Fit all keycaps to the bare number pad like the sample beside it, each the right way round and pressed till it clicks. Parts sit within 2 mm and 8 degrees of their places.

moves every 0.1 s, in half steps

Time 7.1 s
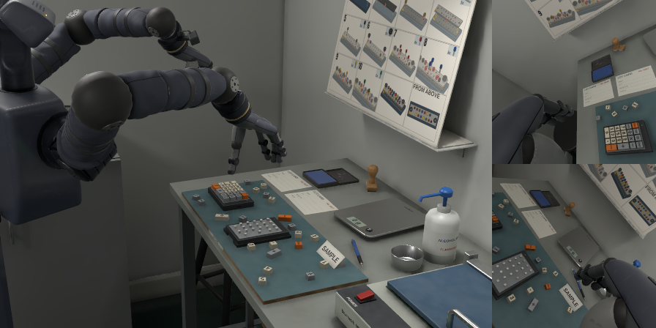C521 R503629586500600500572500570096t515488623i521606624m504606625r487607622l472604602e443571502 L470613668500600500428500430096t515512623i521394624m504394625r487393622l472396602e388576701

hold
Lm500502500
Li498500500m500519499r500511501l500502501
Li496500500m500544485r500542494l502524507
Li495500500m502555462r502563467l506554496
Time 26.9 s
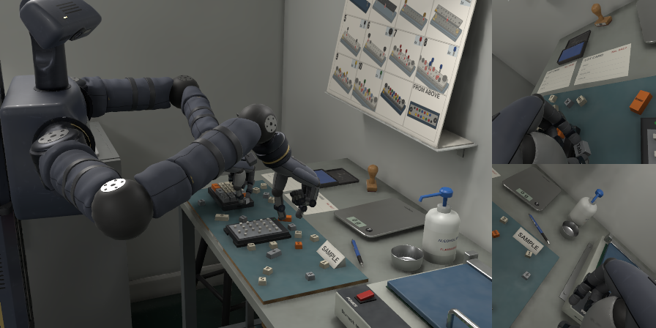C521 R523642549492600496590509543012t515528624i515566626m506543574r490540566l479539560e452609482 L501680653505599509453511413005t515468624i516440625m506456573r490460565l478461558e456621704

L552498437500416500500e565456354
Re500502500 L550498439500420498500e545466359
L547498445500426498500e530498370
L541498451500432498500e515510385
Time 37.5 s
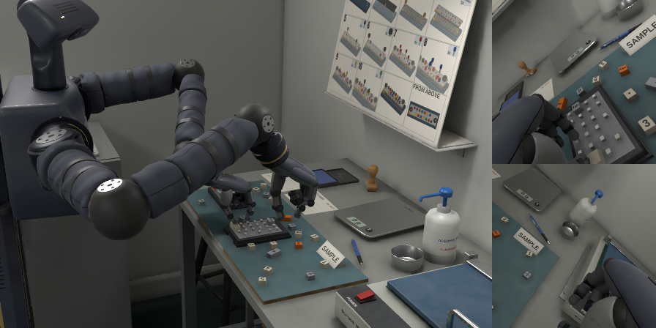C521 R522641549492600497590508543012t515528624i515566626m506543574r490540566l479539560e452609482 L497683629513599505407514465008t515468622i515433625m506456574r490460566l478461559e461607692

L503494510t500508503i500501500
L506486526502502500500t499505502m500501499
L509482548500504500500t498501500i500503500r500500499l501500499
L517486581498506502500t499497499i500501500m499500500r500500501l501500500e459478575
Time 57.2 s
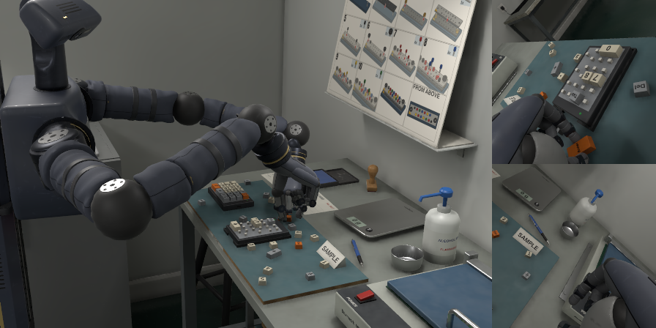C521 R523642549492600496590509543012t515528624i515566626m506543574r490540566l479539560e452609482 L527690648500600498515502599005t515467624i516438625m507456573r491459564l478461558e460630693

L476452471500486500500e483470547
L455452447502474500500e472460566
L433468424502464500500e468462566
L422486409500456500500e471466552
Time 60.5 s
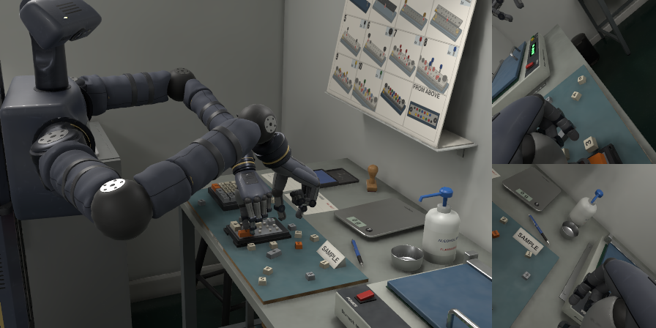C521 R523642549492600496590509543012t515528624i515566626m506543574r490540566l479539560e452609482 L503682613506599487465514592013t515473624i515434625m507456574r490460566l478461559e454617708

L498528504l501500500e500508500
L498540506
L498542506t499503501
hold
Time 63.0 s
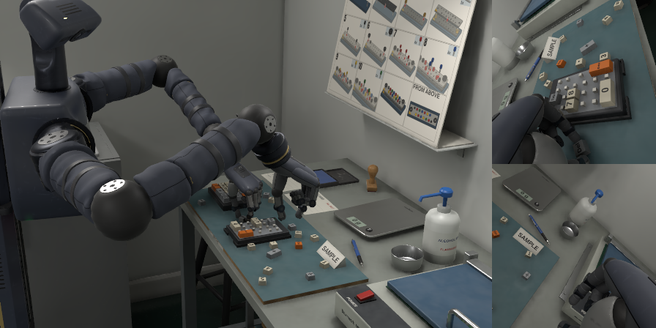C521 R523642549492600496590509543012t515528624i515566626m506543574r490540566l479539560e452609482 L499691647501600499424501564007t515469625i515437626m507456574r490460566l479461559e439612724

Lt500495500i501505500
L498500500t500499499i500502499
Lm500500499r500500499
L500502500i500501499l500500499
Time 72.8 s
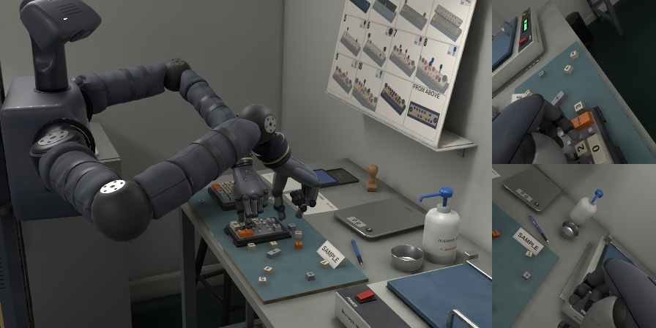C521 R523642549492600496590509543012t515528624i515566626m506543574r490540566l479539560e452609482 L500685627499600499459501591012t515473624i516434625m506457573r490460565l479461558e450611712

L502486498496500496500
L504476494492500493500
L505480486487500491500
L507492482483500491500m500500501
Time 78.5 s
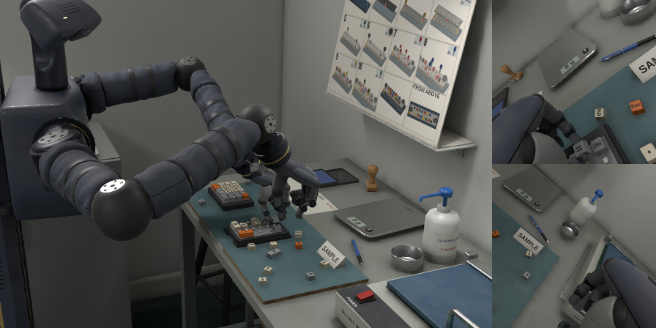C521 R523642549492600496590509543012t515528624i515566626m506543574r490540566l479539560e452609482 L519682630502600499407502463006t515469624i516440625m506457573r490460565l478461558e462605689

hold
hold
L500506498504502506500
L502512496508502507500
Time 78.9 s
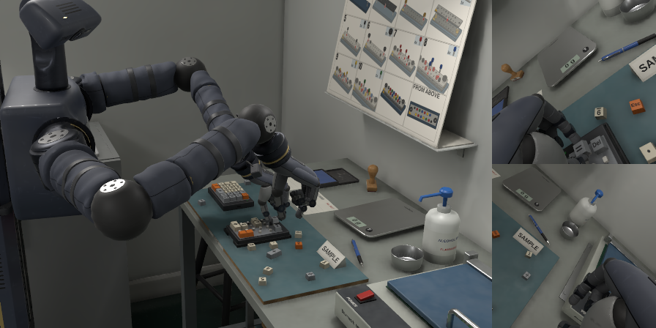C521 R523642549492600496590509543012t515528624i515566626m506543574r490540566l479539560e452609482 L519683630501600500407501463006t515469624i516440625m506457572r490460565l478461558e462605689

L500512496t500499500
L500506500504500502500t500501500i500499500
Lt500502500i500498500
L500500500500500500500t500504500i500496500
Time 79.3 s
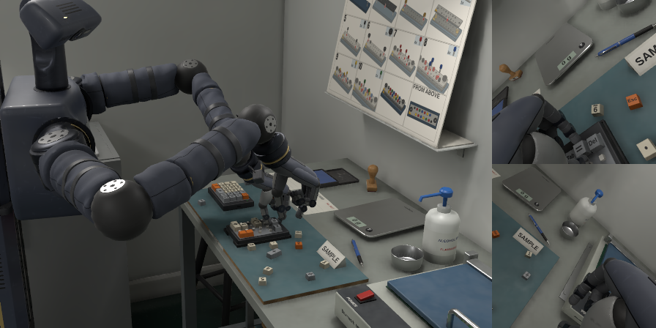C521 R523642549492600496590509543012t515528624i515566626m506543574r490540566l479539560e452609482 L519685629498600504407500463007t515470624i516439625m506457572r490460565l478461558e463606686

L500500500i499495500
Lm500500501r500500501l500500501
Li500497500
Li500498500
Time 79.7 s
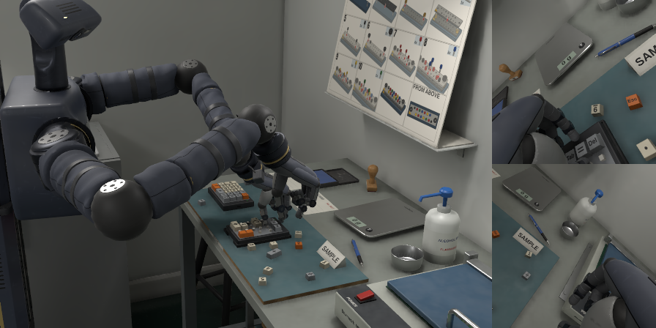C521 R523642549492600496590509543012t515528624i515566626m506543574r490540566l479539560e452609482 L519685629498600503407500463012t515473624i515434625m506457573r490460566l478461559e463606686

L500498500m500500501
L502486502502500494500
L506476504501500488500l501500500
L512480507503500482500
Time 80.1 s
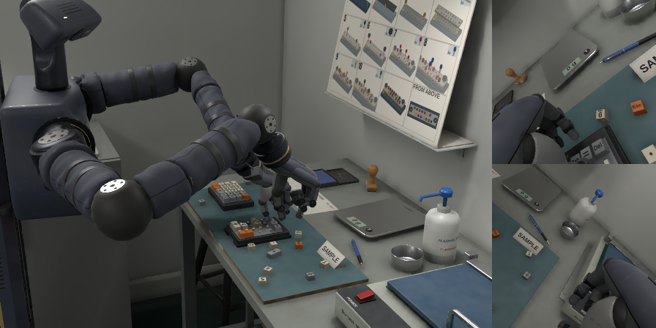C521 R523642549492600497590509543012t515528624i515566626m506543574r490540566l479539560e452609482 L520681630504600504407506463013t515473624i515433625m506457574r490460566l479461559e463605687

L519492509503500480500
L514502507503500486500
L508508503
L500516502
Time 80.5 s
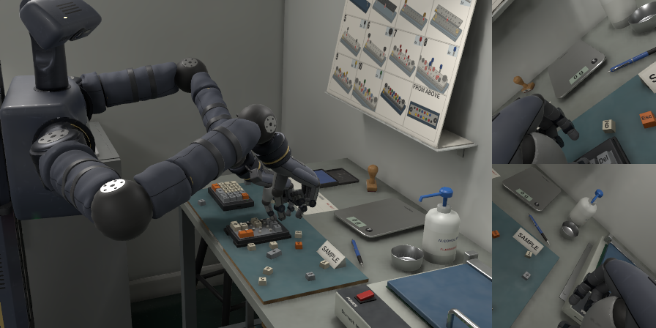C521 R523642549492600496590509543012t515528624i515566626m506543574r490540566l479539560e452609482 L523682631513599506408514463013t515473624i515433625m506457574r490460566l479461559e463605687

L496522502
L494530502
L494540504t500502501
L496540506t499504501
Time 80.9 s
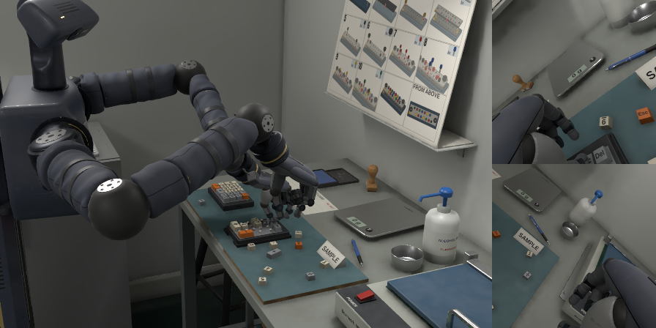C521 R522641548493600497590508543012t515528624i515566626m506543574r490540566l479539560e452609482 L522683631514599505408515463007t516468622i515433625m506457574r490460566l479461559e463607687

Lt499507502
L502536506502500502500t499509503
Lt499511503
L502532508t499512504
L502514508t499514504
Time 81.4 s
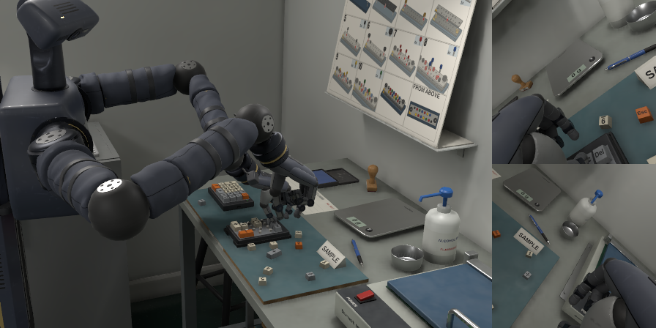C521 R522641548492600497590508543012t515528624i515566626m506543574r490540566l479539560e452609482 L522683631513599505408514464008t516468623i515433625m506457574r490460566l479461559e463607688

L500496504t499508503i500501500
L495490480500502504500t498505501m500500499
L489490455498504508500t499501500r500500499l500500499
L485502425497504510500t500498499i500501500m500500499
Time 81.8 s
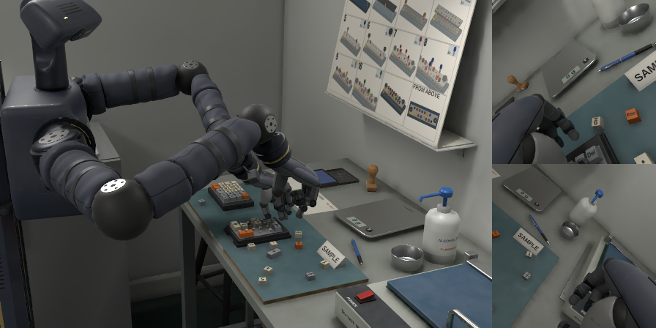C521 R523642549492600496590509543012t515528624i515566626m506543574r490540566l479539560e452609482 L521682625509600504407510465013t515473624i515434625m506457573r490460565l479461559e463607686

L484520409495504512500m500500499
L487528423497504512500t500498500m500500501r500500501l500500501
L491522452498504508500m500500501r500499500l500500501
L495510480498502502500i500499500m500499500l501500500
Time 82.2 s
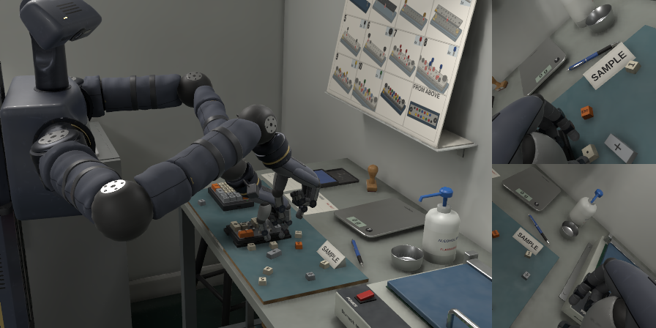C521 R523642549492600497590509543012t515528624i515566626m506543574r490540566l479539560e452609482 L518687611502600502405502468010t515471624i516435625m506457574r490460565l479461559e466612674

L498504496t500501500i499500500m500500501r500500501l500500501
Lm500500501
hold
L500502500
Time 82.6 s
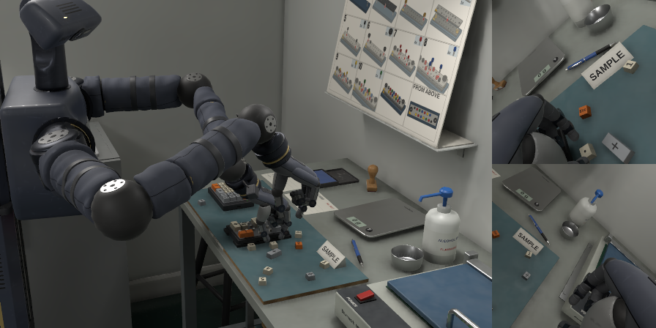C521 R523642549492600496590509543012t515528624i515566626m506543574r490540566l479539560e452609482 L518687611502600501406502467011t515472624i515434625m506457574r490460566l478461560e466612674

L500514500e500526504
L500524498t500496500i501504500e498546506
L500522500t500495500
Li501504500
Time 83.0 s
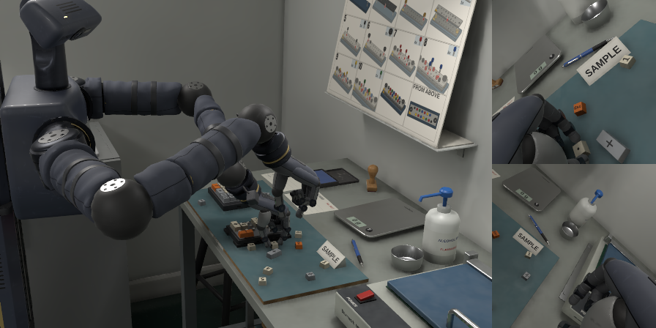C521 R523642549492600496590509543012t515528624i515566626m506543574r490540566l479539560e452609482 L518691610502600501406502467006t515468624i516437625m506457574r490460566l478461560e466618674

Lt500496500i500504500
Lt500496500i500504500
Lt500500499i500501500m500500499r500500499l501500499
Lt500500499
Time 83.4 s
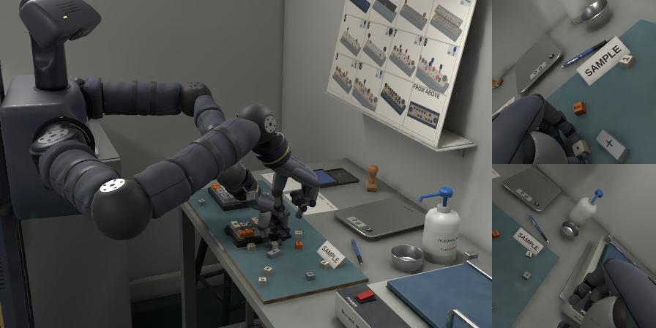C521 R523642549492600496590509543012t515528624i515566626m506543574r490540566l479539560e452609482 L518691610502600501405502467005t515468624i516439626m506457574r490460566l479461560e466619674

Lr500500498
Lm500500499l500500499
L498498500t500498500
L492482504m500500499
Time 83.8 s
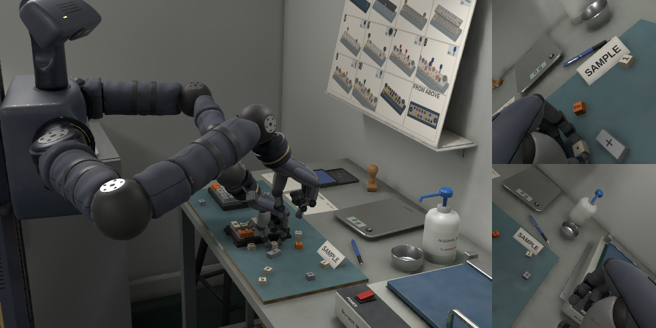C521 R523642549492600497590509543012t515528624i515566626m506543574r490540566l479539560e452609482 L518690610502600501405502467005t515468624i516439626m507456573r490460565l479461559e466619674

L483464509500498500500
L457452521
L434452530498496500500i500501499
L422470537498496500500t500499500e487476551
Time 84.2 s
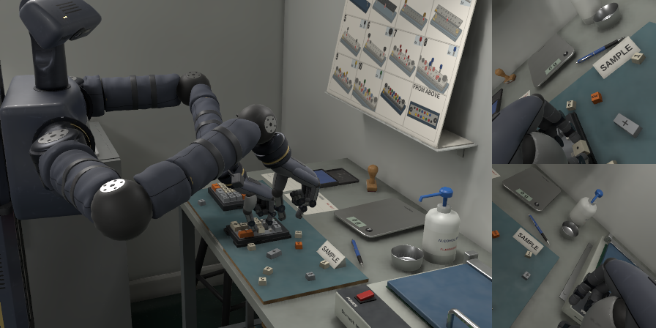C521 R523642549492600497590509543012t515528624i515566626m506543574r490540566l479539560e452609482 L510682614502600501406502466005t515467624i516438626m507456573r490460564l479461558e465613681

L426490535498496500500e487484545
L444506528500496500500
L465514516
L484512507
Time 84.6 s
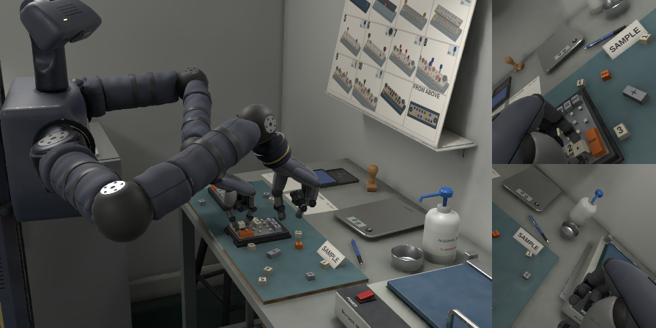C521 R523642549492600497590509543012t515528624i515566626m506543574r490540566l479539560e452610482 L497682620503600500407503463005t515468624i516439625m507456573r490460564l479461558e463612688

Li500501500
hold
hold
L500506500502502502500
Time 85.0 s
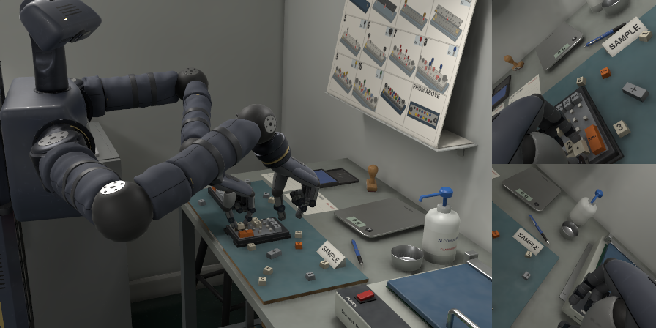C521 R523642549492600496590509543012t515528624i515566626m506543574r490540566l479539560e452609482 L497683620502600500407502464005t515468624i516438625m507456573r490460564l479461558e463612688

L500512500502502504500
L500512500502502504500t500499500i500501500
L500508500t500501500i500499500
Lt500502500i500498500
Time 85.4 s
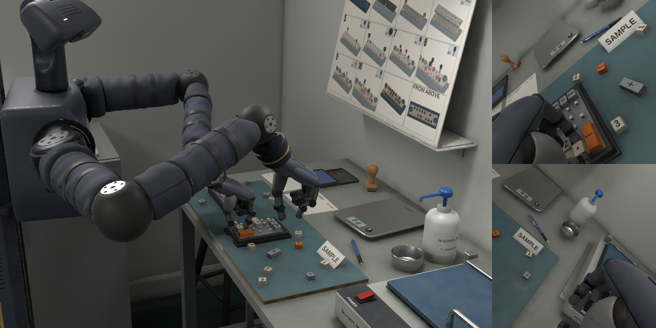C521 R523642549492600496590509543012t515528624i515566626m506543574r490540566l479539560e452610482 L497685620500600502406501465006t515468625i516438625m507456573r490460564l479461558e463614688

Lt500504500i500496500
L500498500t500504500i500495500
hold
Lt500502500
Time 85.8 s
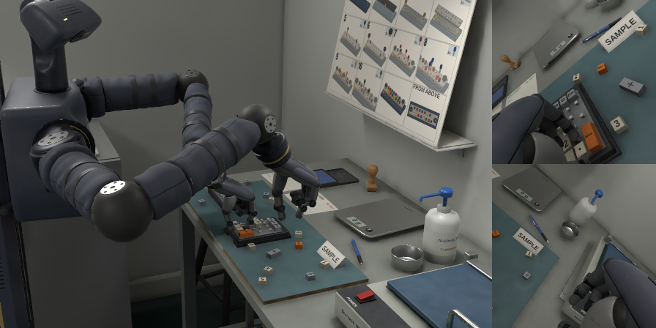C521 R523642549492600496590509543012t515528624i515566626m506543574r490540566l479539560e452610482 L497685620500600502406501465012t515472624i516433625m507457573r490460564l479461558e463614688

Li499500500m500500501r500500501l500500501
L500498500t500501500i499500500
L502486502502500496500r500500501
L506476504503500490500m500500501
L514480507505500484500
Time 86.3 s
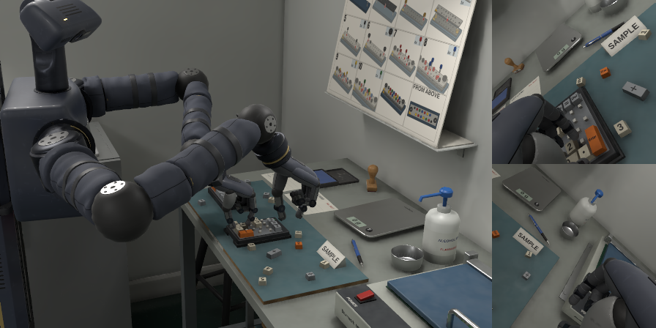C521 R523642549492600496590509543012t515528624i515566626m506543574r490540566l479539560e452610482 L498682621504600503406505465013t515473624i515433625m507457574r490460566l478461559e463612688

L519492511505500482500
L515502509503500488500
L508508505
L502516502
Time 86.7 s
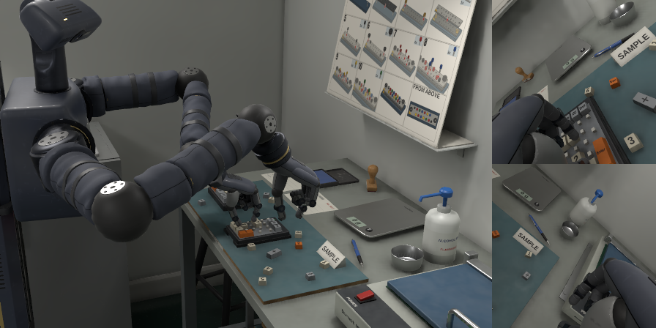C521 R523642549492600496590509543012t515528624i515566626m506543574r490540566l479539560e452610482 L501681622513599505407514465013t515473624i515433625m507457574r490460566l478461559e463612687

L496522500e502504498
L494530502
L494540504
L496538506t500504501
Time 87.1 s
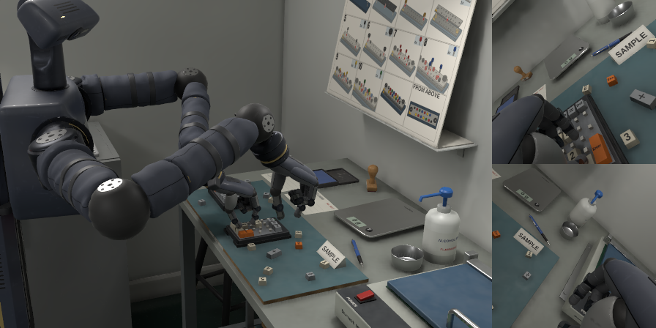C521 R522641549492600497590508543012t515528624i515566626m506543574r490540566l479539560e452609482 L500683622513599505407514465009t514469623i515433625m507457574r490460566l478461559e463613687

L500536508t501507502
Lt500510503
Lt500512504
L504530506t500513504
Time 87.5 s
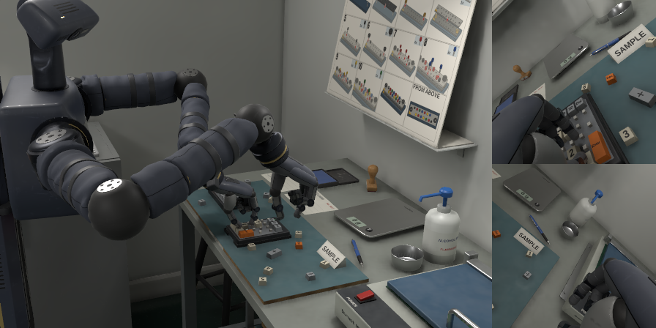C521 R522641549492600497590508543012t515528624i515566626m506543574r490540566l479539560e452609482 L500684622513599504407514465006t515466622i515433625m507457574r490460566l478461559e463613688

L504514506t500515504
L504496502t500509503i500502500
L511488477499502510500t499506502i500501500
L515488449495504518500t499502501i500502500m500500499r500500499l500500499
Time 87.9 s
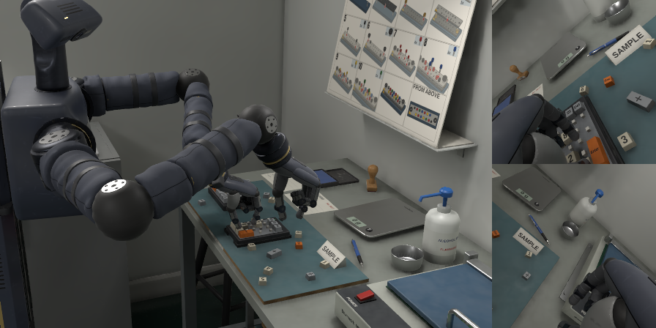C521 R523642549492600496590509543012t515528624i515566626m506543574r490540566l479539560e452609482 L502682619507600503406508466014t515474625i515434625m507457574r490460566l478461559e464612687

L520502435491504525500t500498500i500501500m499500500r500500501l501500500e513508453
L522520437491504525500e511514453
L516526461493504514500m500500501r500500501l500500501
L507522486496502506500
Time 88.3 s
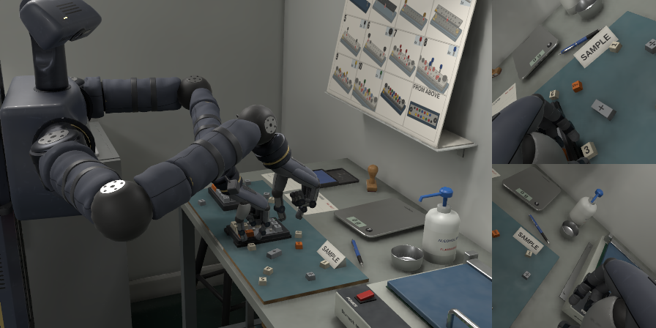C521 R523642548492600497590509543012t515528624i515566626m506543574r490540566l479539560e452609482 L505686608493600498405493468011t515472625i515435625m506457574r490460566l479461560e466615678

L502510498
L498504500
hold
hold
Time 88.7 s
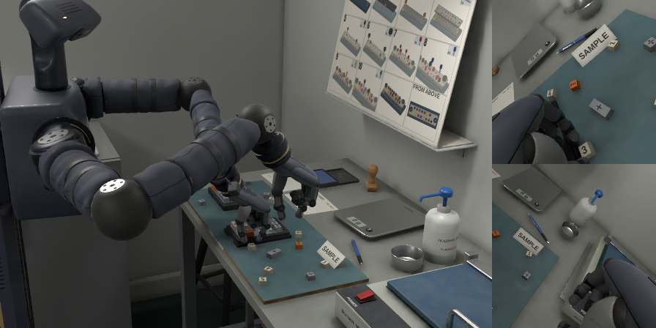C521 R523642549492600497590509543012t515528624i515566626m506543574r490540566l479539560e452609482 L504687608493600498405493468011t515472625i515435625m506457574r490460566l478461560e466616678

L500514500
L500526500t500495500i500504500
L500522500t500494500
L502510500t500494500i500505500
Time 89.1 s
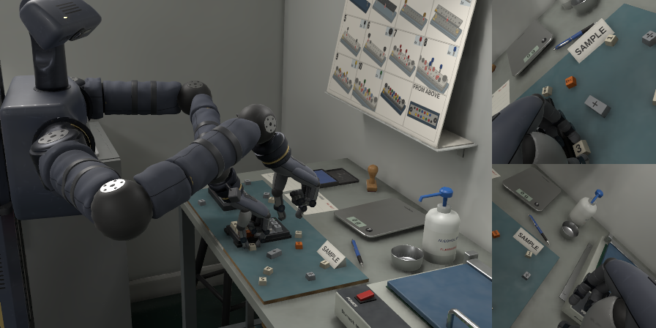C521 R523642549492600496590509543012t515528624i515566626m506543574r490540566l479539560e452609482 L505690608493600498406493468005t515468625i515438625m506457574r490460566l478461560e466619677

Lt500495500i501505500
Lt500498499i500501499
Li500501499m500500499r500500499l501500499
hold
Lm500500498r500500498
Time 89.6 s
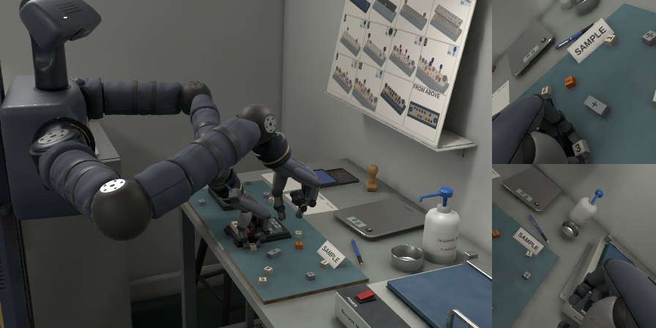C521 R523642549492600496590509543012t515528624i515566626m506543574r490540566l479539560e452609482 L505691608493600498406493468005t515467624i515439625m507457574r490460565l479461559e466619677

hold
L498496500
L498482500
L500464504
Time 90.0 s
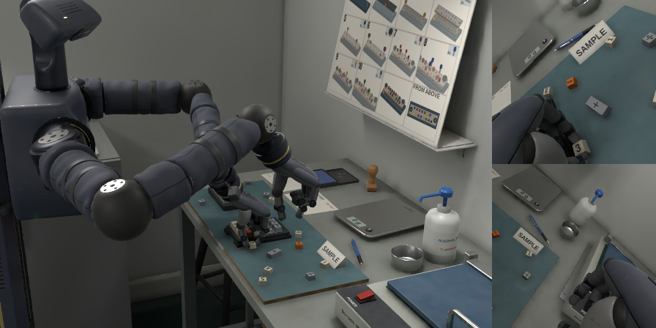C521 R523642549492600496590509543012t515528624i515566626m506543574r490540566l479539560e452609482 L504689608493600498405493468005t515467624i515438625m507457573r490460564l479461559e466618677

L497452516500498500500
L492452533500496500500e492468535
L487470551498494500500e487474549
L486490563498492500500e483486557
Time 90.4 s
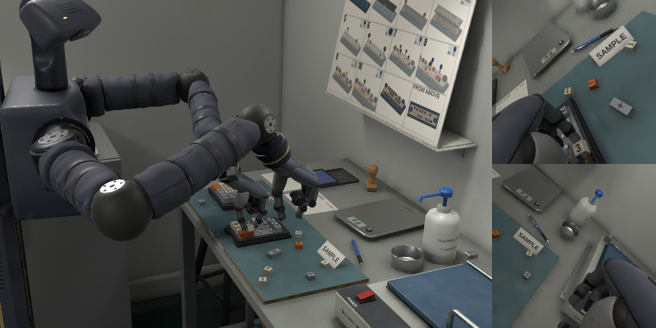C521 R523642549492600497590509543012t515528624i515566626m506543574r490540566l479539560e452609482 L503680614493600497406493466005t515467624i515438625m507457573r490460564l479461559e464612684

L489508553498494500500
L494514532498496500500
L495512514
hold
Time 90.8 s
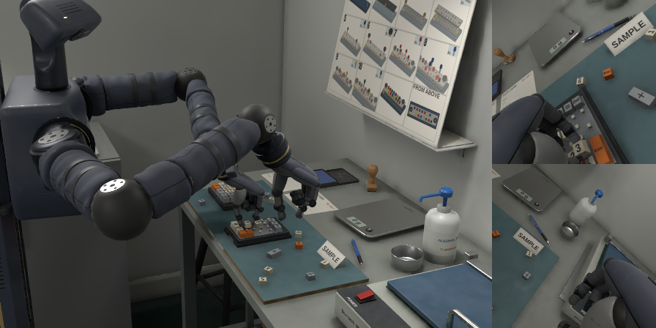C521 R523642549492600496590509543012t515528624i515566626m506543574r490540566l479539560e452609482 L501682622493600496408492463005t515467624i515438625m507457573r490460564l479461559e462613692

hold
hold
L500504500502500498500
L500506500502500496500t500499500i500501500l500500499
L500506498l500500499
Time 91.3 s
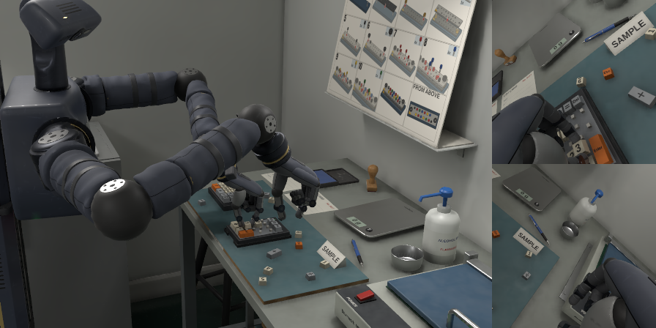C521 R523642549492600496590509543012t515528624i515566626m506543574r490540566l479539560e452609482 L501683622495600497407494463005t515467624i515438625m507457573r490460564l479461559e462613691

L500504500t500501500i500499500l500500501
Lt500502500i500498500l500500501
Lt500504500i500496500
Lt500504500i500496500
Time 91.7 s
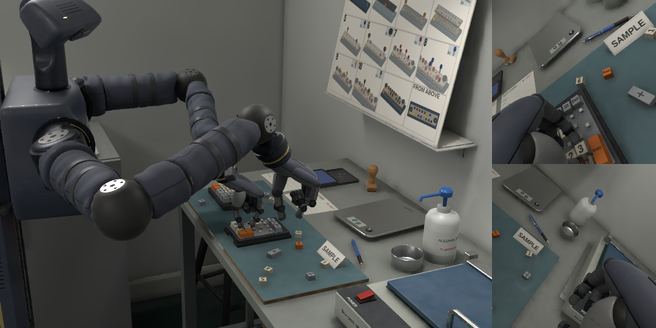C521 R523642549492600496590509543012t515528624i515566626m506543574r490540566l479539560e452609482 L501684622495600497407494463007t515469624i515437625m507457573r490460564l479461559e462614691

Lt500504500m500500501r500500501
hold
Lr500500501
L500498500500500498500m500500501r500500501
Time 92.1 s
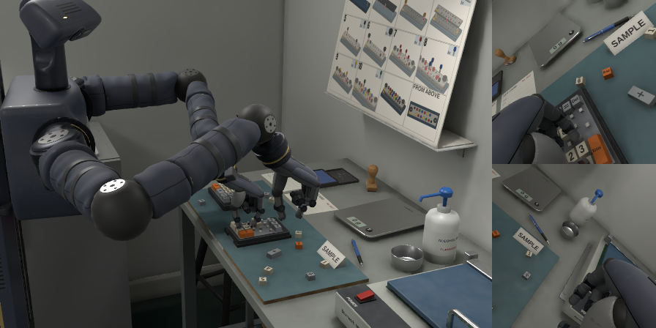C521 R523642549492600496590509543012t515528624i515566626m506543574r490540566l479539560e452609482 L501684622495600497407494463013t515473624i516434625m507457573r490460565l479461559e462614691

L502490500503500492500
L506484504507500486500
L514488507511500479500
L521494509513500477500
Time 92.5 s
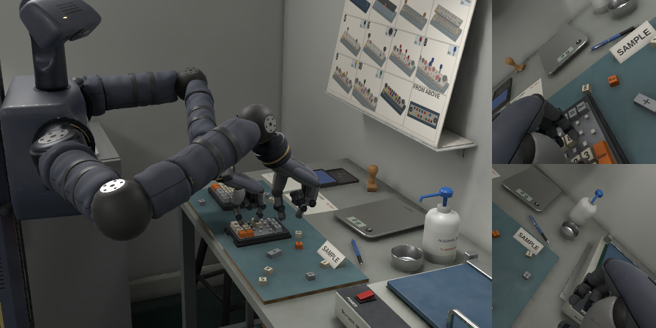C521 R523642549492600496590509543012t515528624i515566626m506543574r490540566l479539560e452609482 L503681623503600500407502463013t515473624i516434625m507457574r490460566l479461559e462612690

L514502507509500483500
L506506504505500492500
L500516502e502502496
L498522502e502506496
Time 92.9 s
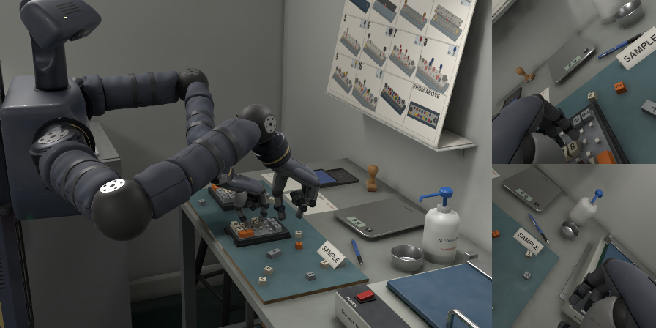C521 R523642549492600496590509543012t515528624i515566626m506543574r490540566l479539560e452609482 L506682624513599506408514463013t515473624i516434625m507457574r490460566l479461559e463612688

L494530504e502514496
L494540506
L496540506t500503501
Lt500505502
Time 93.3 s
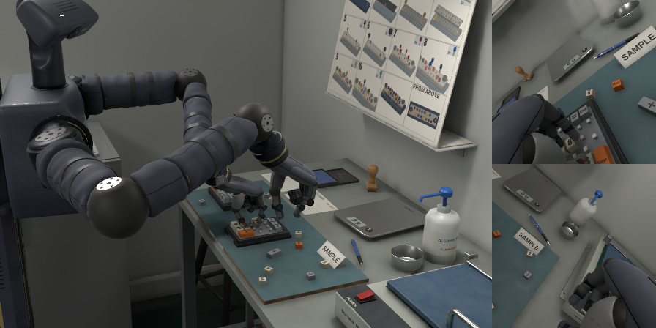C521 R522641548493600497590508543012t515528624i515566626m506543574r490540566l479539560e452608482 L504683624514599505408514463008t515468622i516434625m507457574r490460566l479461559e463613688

Lt500508503
Lt500510503
L505534510t500511503
L505514510t500512504
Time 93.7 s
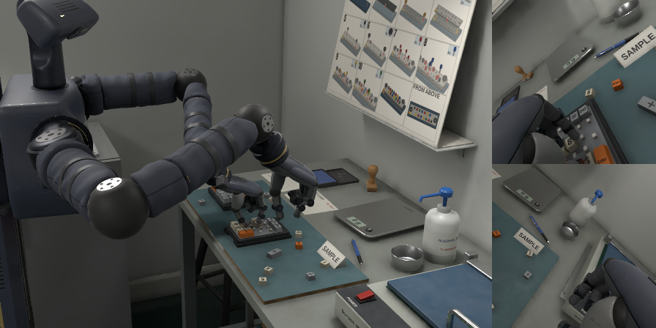C521 R522641548492600497590508543012t515528624i515566626m506543574r490540566l479539560e452608482 L504683624513599505408514463008t515468622i516434625m507457574r490460566l479461559e463613688

L506496506t500507503i500501500
L522486495502506502500t499505501
L539484482500514504500t499500500i500503500m500500499r500499499
L568488466498524506500i499501500m499500500r500499500e505488482
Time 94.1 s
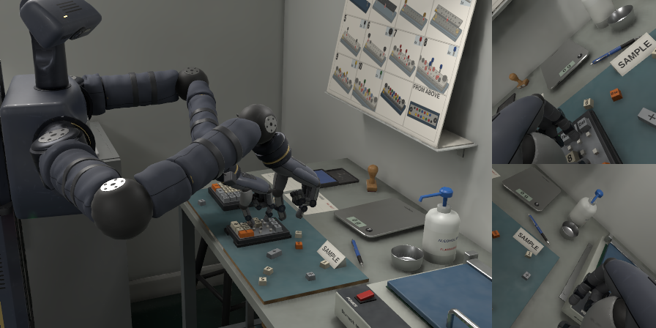C521 R523642549492600496590509543012t515528624i515566626m506543574r490540566l479539560e452608482 L511681622510599504405511470012t516473625i516435625m507457574r490460565l479461559e463612688

L591502454497532510500r500500501e508500471
L599516452497534512500m500500501e512514459
L591526456497532510500
L566526468498524506500
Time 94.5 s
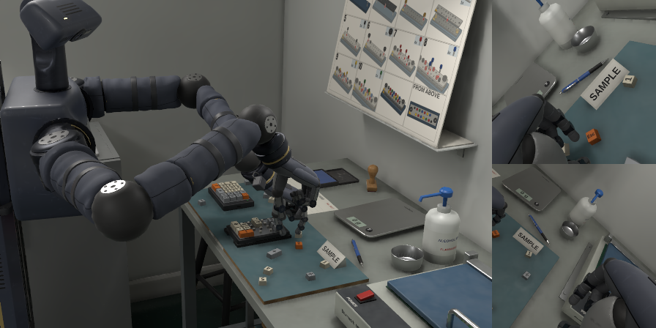C521 R523642549492600496590509543012t515528624i515566626m506543574r490540566l479539560e452609482 L528684613503600501401503490011t516472625i515435625m506457574r490460566l479461559e465614679

L541520481498514502500
L517512491498506500500
L504506498
hold
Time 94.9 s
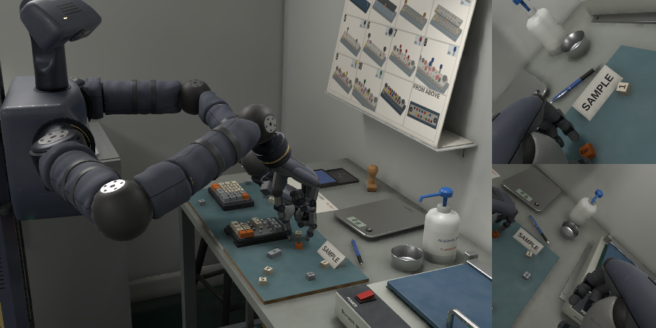C521 R523642549492600496590509543012t515528624i515566626m506543574r490540566l479539560e452609482 L534687610502600501400502497011t516472625i515435625m506457574r490460566l479461559e466617676

hold
L500514500
L500526500500502500500t499495500i500504500
L500522500i501505500
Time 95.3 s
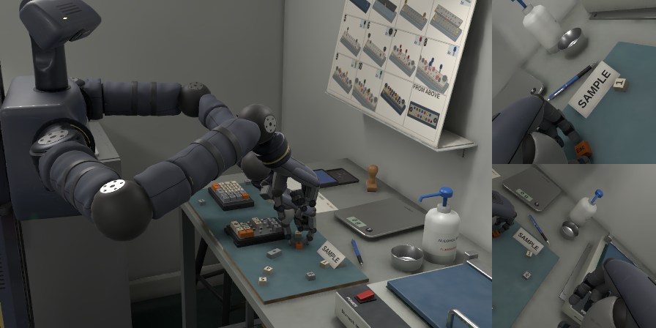C521 R523642549492600496590509543012t515528624i515566626m506543574r490540566l479539560e452609482 L534690610502600501400502497008t515470625i515437626m506457574r490460566l479461559e466619676

L500510500t500495500i501505500
Lt500495500i501505500
Lt500498499i500502499m500500499r500500499
hold
